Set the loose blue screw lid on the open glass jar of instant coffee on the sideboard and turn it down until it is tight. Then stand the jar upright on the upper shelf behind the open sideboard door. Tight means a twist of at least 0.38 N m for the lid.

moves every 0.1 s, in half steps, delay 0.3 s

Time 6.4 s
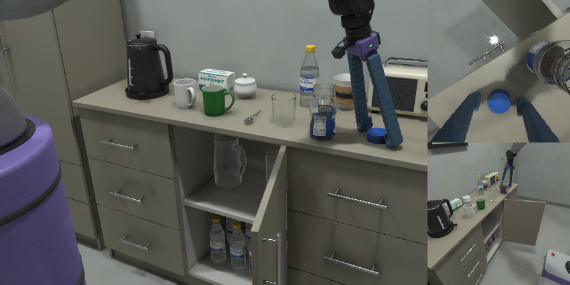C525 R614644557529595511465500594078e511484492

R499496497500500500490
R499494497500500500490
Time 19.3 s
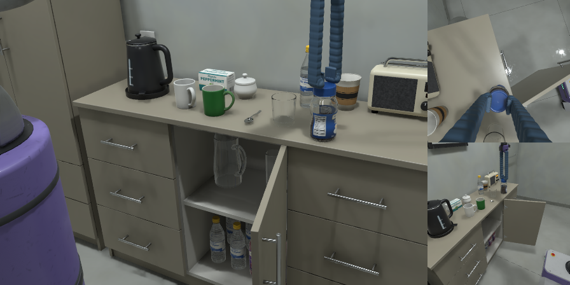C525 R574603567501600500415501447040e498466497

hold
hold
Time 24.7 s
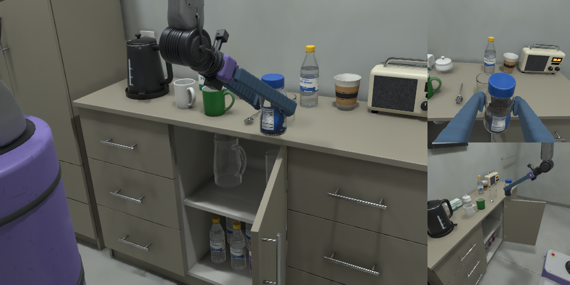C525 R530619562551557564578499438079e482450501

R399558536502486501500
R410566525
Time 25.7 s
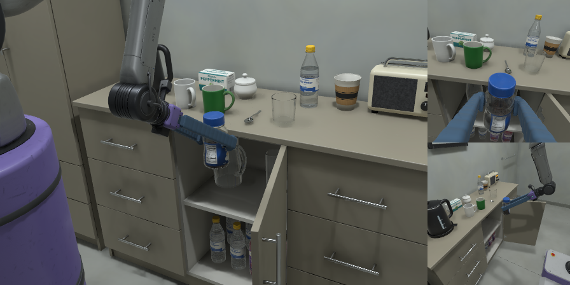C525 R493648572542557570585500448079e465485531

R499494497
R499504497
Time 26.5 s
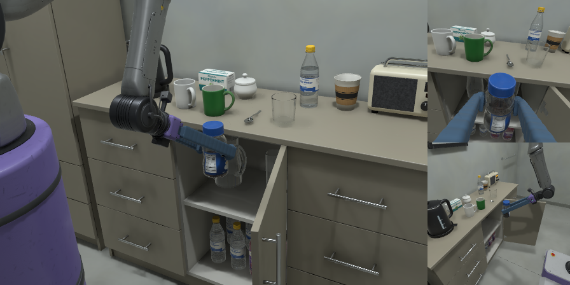C525 R492657572542558570586500448079e465493533

R500608500
R505608504
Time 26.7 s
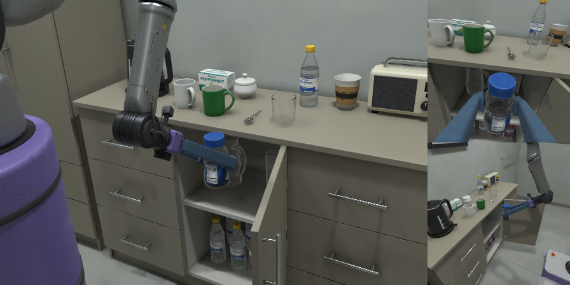C525 R492671572542557570586500448079e467510535

R509604515
R517598530
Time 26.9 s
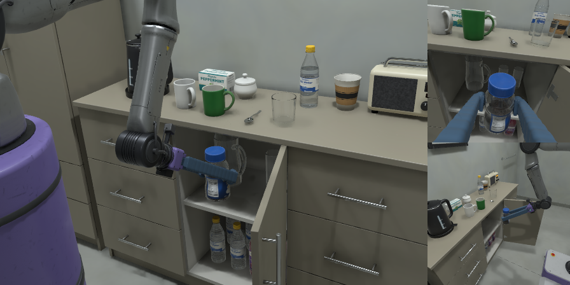C525 R493680572542557570586500448079e467517535

R528584550
R540564568
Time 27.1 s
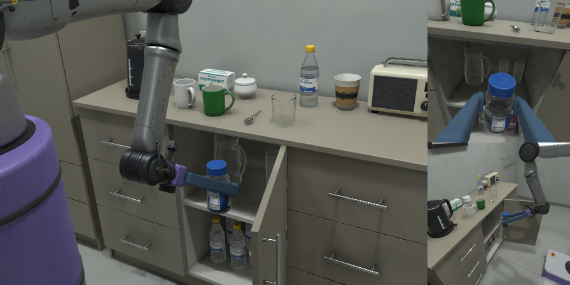C525 R494695574542557571586500448079e467535535

R548538583
R555516592
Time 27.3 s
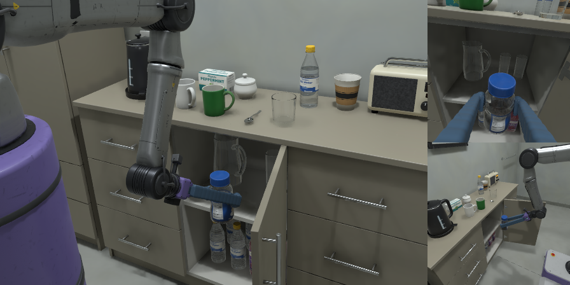C525 R496704577543557570586500448079e467539534

R558502596
R556494595
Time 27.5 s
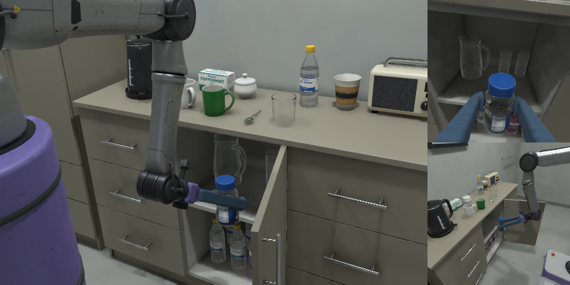C525 R501711586542557570586500448079e467545534

R552494589
R548496578
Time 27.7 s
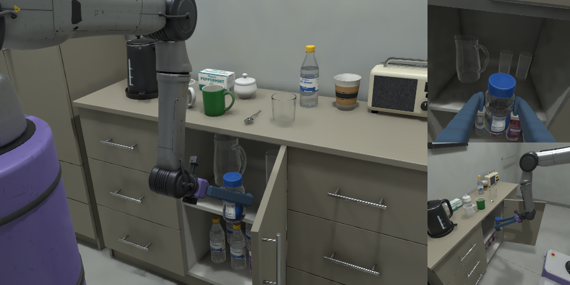C525 R507713596542558570586500448079e468545533

R540502564
R531506549
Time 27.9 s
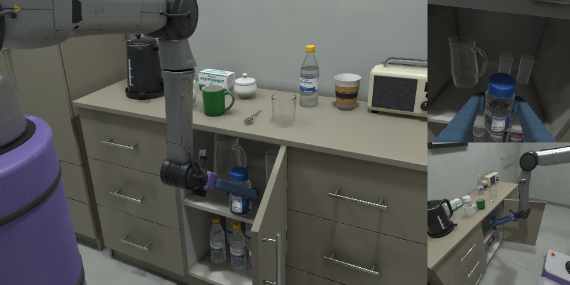C525 R513713606542558570586500448079e469544533

R520508533
R513504521
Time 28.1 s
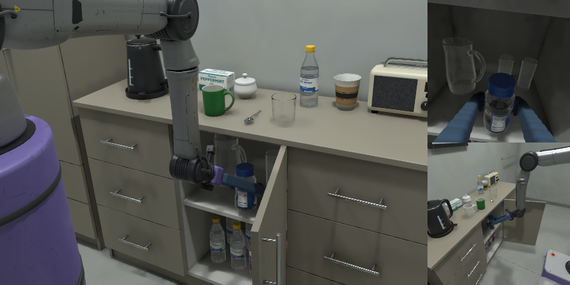C525 R520715616542558570586500448079e469545532

hold
hold
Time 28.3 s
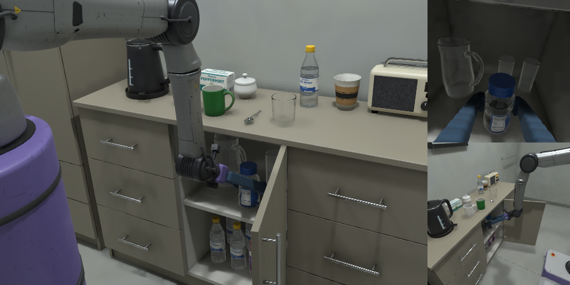C525 R522716619542558570586500448079e469547532

hold
hold
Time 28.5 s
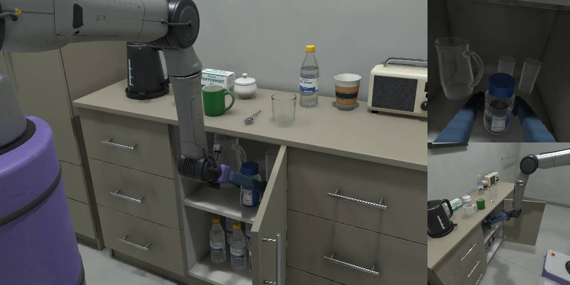C525 R523717621542558570586500448079e469549532

R500494500
R500498500
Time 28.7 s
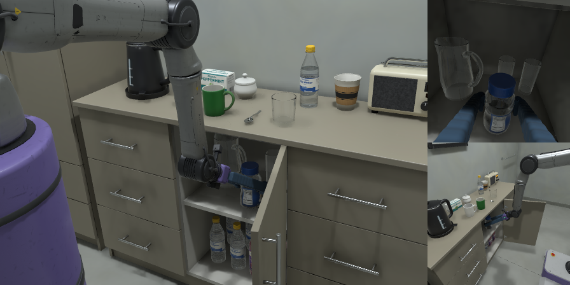C525 R523717621542558570586500448079e469549532

R499504497
R499506497
R499506497
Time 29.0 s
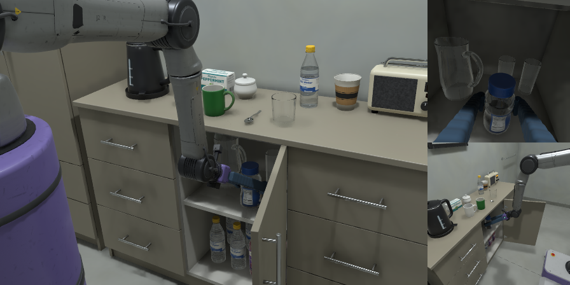C525 R523717621542558570586500448079e469550532

R499504497
R499494497
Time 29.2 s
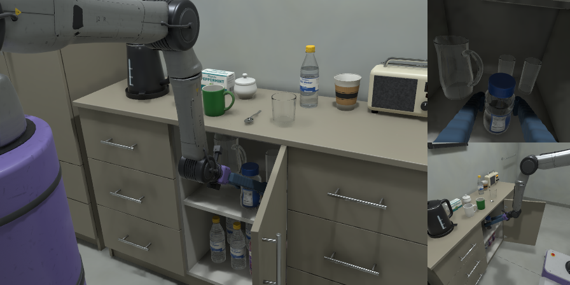C525 R523719621542558570586500448079e469551531

hold
hold
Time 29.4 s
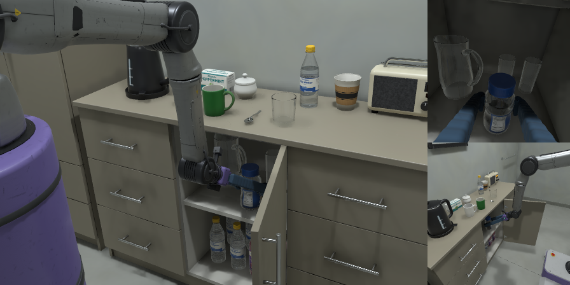C525 R523719621542557570586500448079e469552531

hold
hold
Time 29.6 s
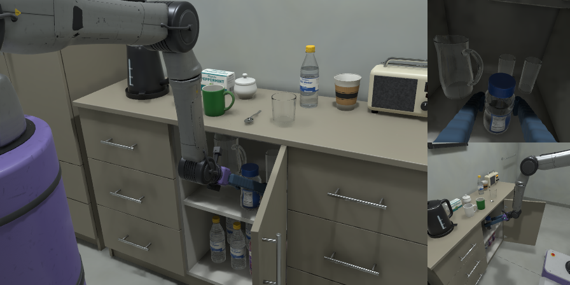C525 R523719621542558570586500448079e469551531

hold
hold
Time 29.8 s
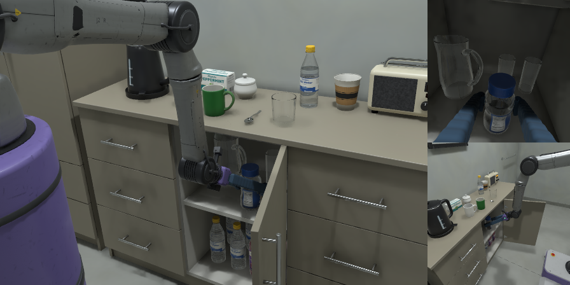C525 R523719621542558570586500448079e469551531

R499496497
hold
hold
R499494497
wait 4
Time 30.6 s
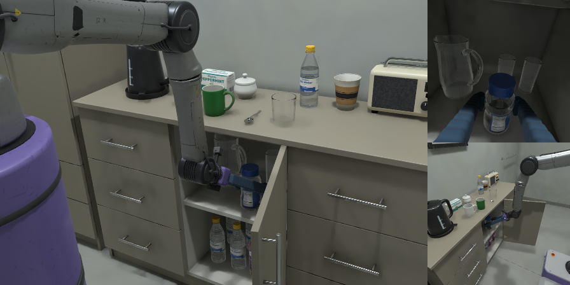C525 R523719621542558570586500448079e469551531

hold
hold
hold
R498496499500500500535
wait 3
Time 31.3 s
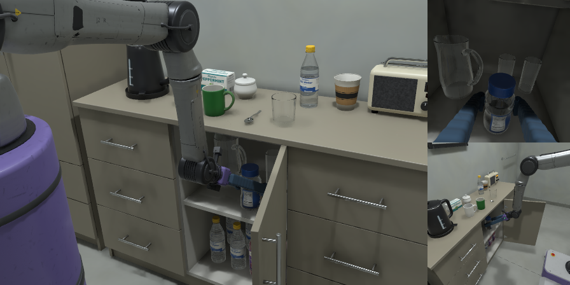C525 R523719621542558570586500448079e469551531

R498496495
R489494480
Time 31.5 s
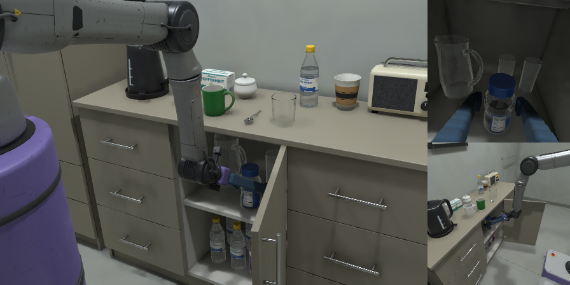C525 R523719621542558570586500448109e469551531

R478490462
R464484442
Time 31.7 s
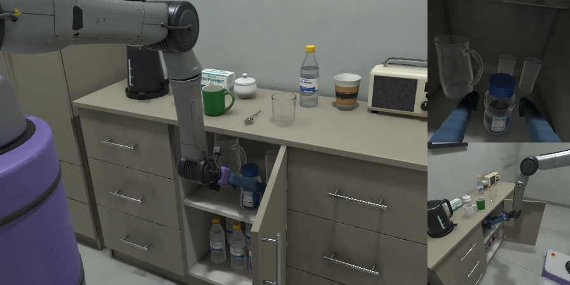C525 R523719621542558570586500448115e469551531

R456480426
R451476414
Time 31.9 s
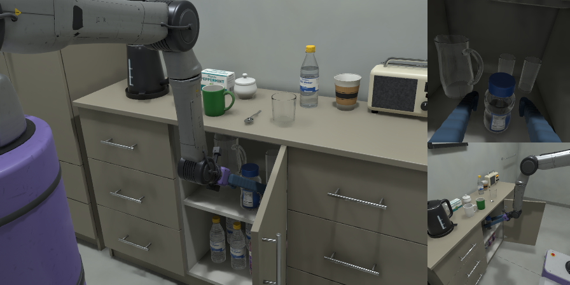C525 R522719619542558570586500448115e469551531

R447474408
R447476408
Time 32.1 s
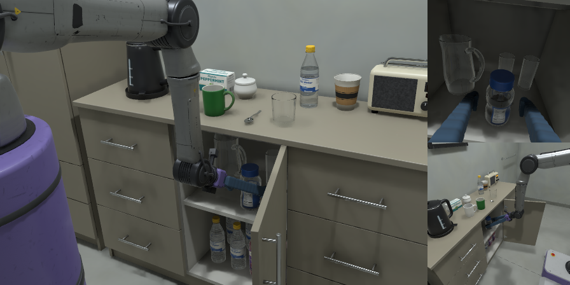C525 R518718614542558570586500448115e469548532

R451478414
R456480426
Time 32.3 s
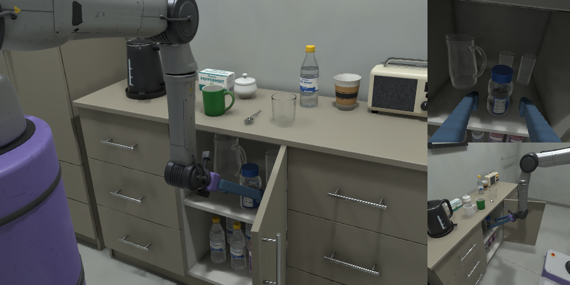C525 R511715602542558570586500448115e469545533

R463482440
R474488455
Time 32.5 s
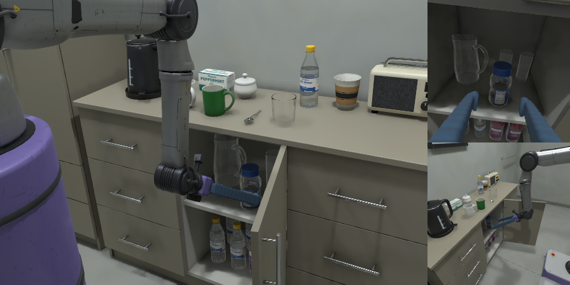C525 R507713595542558570586500448115e468544533

R481492470
R489494484
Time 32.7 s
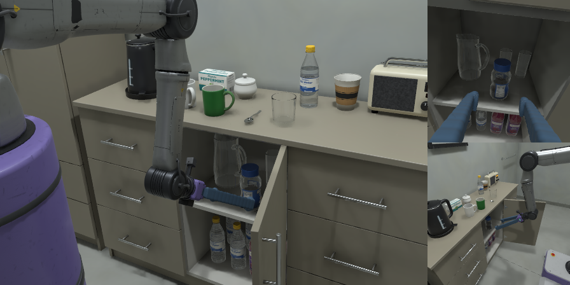C525 R501711585542558570586500448115e468544533

hold
hold
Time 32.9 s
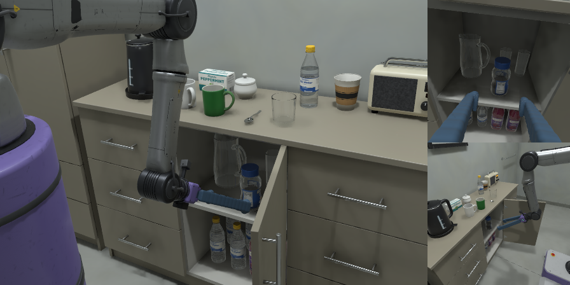C525 R499710581542558570586500448115e468544533

hold
hold
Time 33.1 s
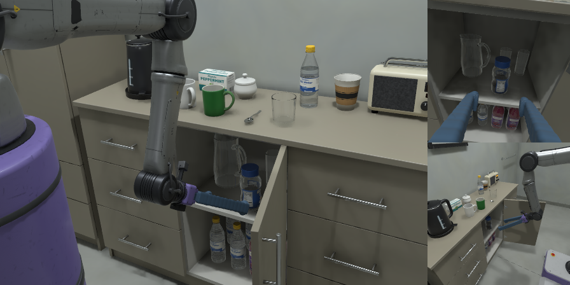C525 R498709580542558570586500448115e467545533

hold
hold
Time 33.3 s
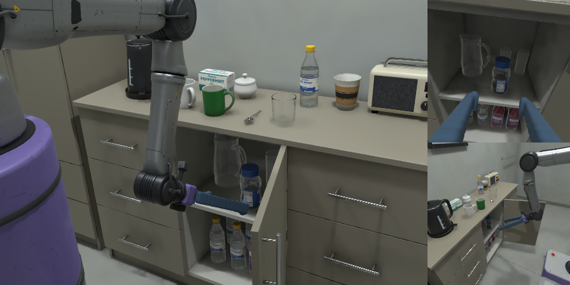C525 R498709580542558570586500448115e467545533

hold
hold
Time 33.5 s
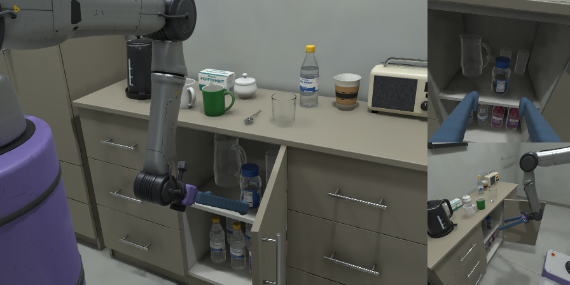C525 R498709580542558570586500448115e467545533

hold
hold
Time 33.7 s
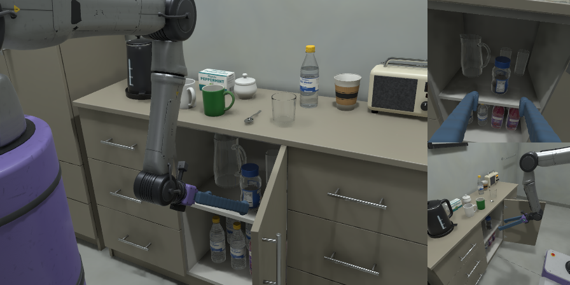C525 R498709580542558570586500448115e467545533

hold
hold
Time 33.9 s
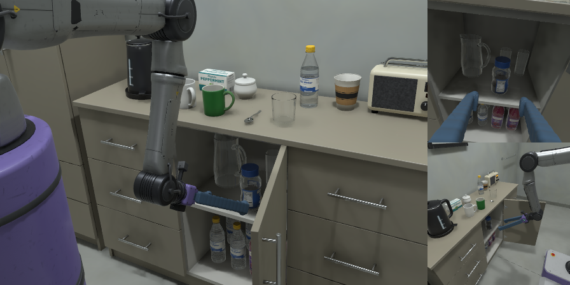C525 R498709580542558570586500448115e467545533

done
